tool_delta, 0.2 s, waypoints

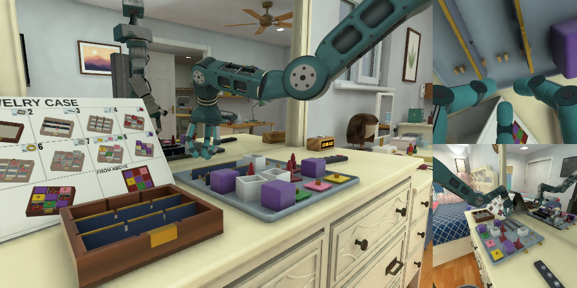R -45 144 732, -13 99 -9, -16 -11 -98, 22, tips 0 -19 152, 17 10 152, -17 10 152. Base. Camera 238, 0 15 99, 100 2 0

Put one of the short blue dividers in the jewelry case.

R512447503499499517501t500500501i500500500m500500499 B500500500
